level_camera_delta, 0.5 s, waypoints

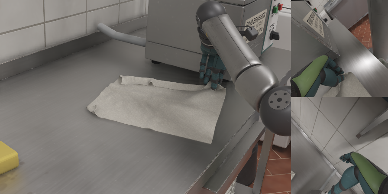R -26 75 1244, 0 100 0, -97 0 26, 96, tips 15 -12 123, 21 106 124, 4 106 125, -13 107 122, -28 104 102. L 224 426 1041, -5 99 -9, -45 -10 -89, 0, tips 15 -37 125, 21 -51 126, 3 -48 126, -13 -47 121, -28 -49 109. Camera 1313, 3 42 91, 100 -7 0

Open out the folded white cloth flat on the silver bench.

R500500500 L500496500500500500530t500513499i500482500m501479499r499479500l500480500
